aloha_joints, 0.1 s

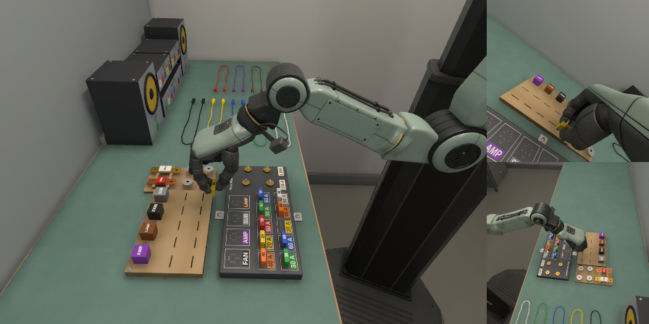R joints 70 8 105 1 -73 -2, 297 -518 88, 2 -6 -100, 37 -93 6, 3, tips 20 45 148, 31 67 150, 8 66 150, -13 50 70. Torso joints 754. Base. Camera 692 -286 525, -72 -29 -63, -39 92 2
[1.215, 0.145, 1.829, 0.017, -1.268, -0.026, 0.02, 0.020, 0.045, 0.148, 0.031, 0.067, 0.150, 0.008, 0.066, 0.150, -0.013, 0.050, 0.070, 0.754, 0.000, 0.000, 0.000]

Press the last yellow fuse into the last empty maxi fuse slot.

[1.168, 0.037, 1.970, -0.012, -1.309, 0.017, 0.00, 0.022, 0.062, 0.142, 0.029, 0.059, 0.146, 0.007, 0.058, 0.145, -0.013, 0.051, 0.067, 0.754, 0.000, 0.000, 0.000]
